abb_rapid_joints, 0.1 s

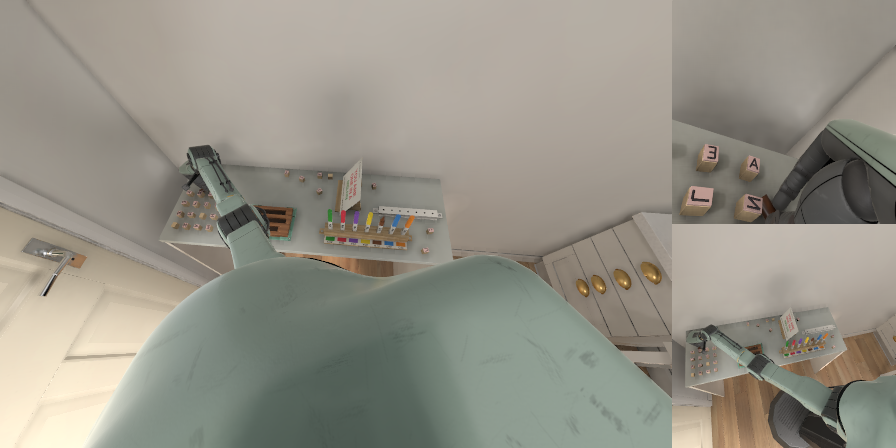R joints -3 48 41 19 -52 -30, 866 116 28, 7 4 -100, 90 44 8, 0, tips 20 44 149, 22 68 150, 8 52 89, -13 48 79. Torso joints 665. Base. Head -33 62. Camera 83 -35 776, 39 -25 -88, -54 -84 0
MoveAbsJ [-3.1,48.4,40.9,19.2,-51.9,-29.6], vmax, fine, tool0;
g_MoveTo 0.0;
Set_thumb [20.2,44.2,148.6];
Set_index [21.6,68.3,150.3];
Set_middle [8.0,52.2,89.4];
Set_ring [-13.4,48.2,79.5];
Set_torso [664.5];
Set_base [0.0,0.0,0.0];
Set_head [-33.0,62.1];

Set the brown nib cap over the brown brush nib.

MoveAbsJ [-2.2,49.2,39.1,20.2,-51.2,-31.1], vmax, fine, tool0;
Set_thumb [18.8,43.8,148.7];
Set_index [21.1,68.1,150.2];
Set_middle [8.0,52.4,88.8];
Set_ring [-13.4,48.6,79.1];
